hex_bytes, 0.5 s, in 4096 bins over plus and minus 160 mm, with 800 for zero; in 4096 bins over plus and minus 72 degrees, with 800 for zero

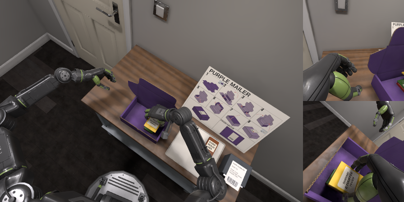R 77 865 287, 0 100 -1, -84 1 54, 65, tips 15 7 125, 24 86 126, 6 86 125, -10 42 56, -22 42 51. L -156 802 460, 65 71 -27, -52 15 -84, 34, tips 15 -22 124, 21 -72 125, 4 -71 125, -12 -72 121, -27 -74 110. Base. Camera 1810, 6 91 42, 100 -7 0

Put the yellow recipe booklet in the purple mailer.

7F6861A718008008007AC7EB8098028008008008008008008008008008008008008088047FD800800800A45800800800800800800800800800800800800800800800800800800
